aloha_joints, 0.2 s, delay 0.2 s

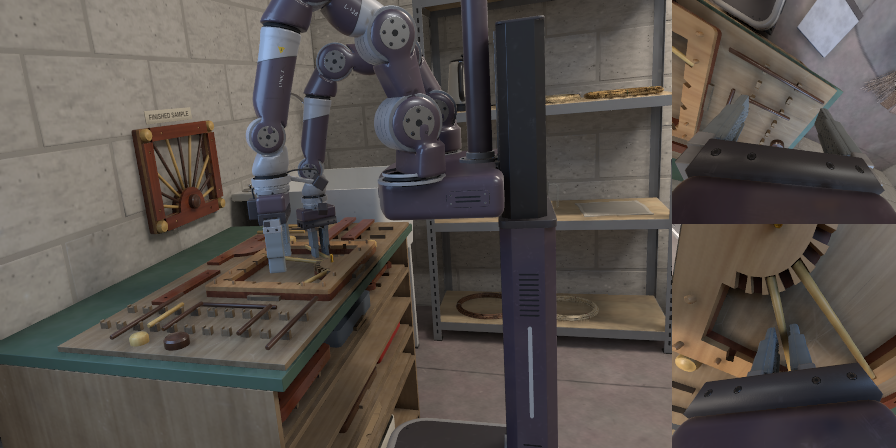R joints -15 26 51 91 1 12 61, 372 -102 40, 0 0 -100, 73 68 0, 18. L joints 32 11 29 124 0 16 -15, 289 331 159, 0 0 -100, -29 96 0, 94. Torso joints 695. Base. Camera -120 1217 435, 31 -92 -22, -95 -29 -10
[0.555, 0.195, 0.500, 2.166, -0.003, 0.275, -0.257, 1.00, -0.267, 0.459, 0.890, 1.585, 0.022, 0.205, 1.068, 0.20, 0.695, 0.000, 0.000, 0.000]

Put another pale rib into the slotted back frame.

[0.554, 0.195, 0.499, 2.166, -0.003, 0.275, -0.254, 1.00, -0.196, 0.351, 0.832, 1.641, -0.021, 0.308, 0.986, 0.25, 0.695, 0.000, 0.000, 0.000]
